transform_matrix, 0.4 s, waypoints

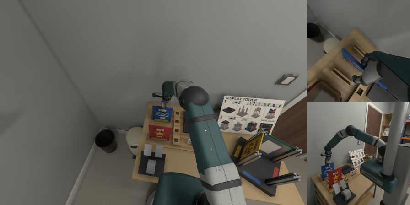R 558 299 164, -59 -10 -80, 79 13 -60, 20, tips 15 36 124, 23 69 92, 5 73 97. Base. Head 18 50. Camera 14 197 937, 61 20 -77, 30 -95 0
matrix: -0.159 0.788 -0.595 0.558 0.987 0.127 -0.096 0.299 0.000 -0.602 -0.798 0.164; gripper: 0.020; thumb: 0.015 0.036 0.124; index: 0.023 0.069 0.092; middle: 0.005 0.073 0.097
base: 0.000 0.000 0.000
head: 0.310 0.872

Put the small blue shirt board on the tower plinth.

matrix: -0.158 0.791 -0.591 0.558 0.987 0.126 -0.095 0.299 -0.001 -0.599 -0.801 0.164; gripper: 0.015; thumb: 0.017 0.048 0.121; index: 0.023 0.070 0.092; middle: 0.005 0.072 0.098
base: 0.000 0.000 0.001
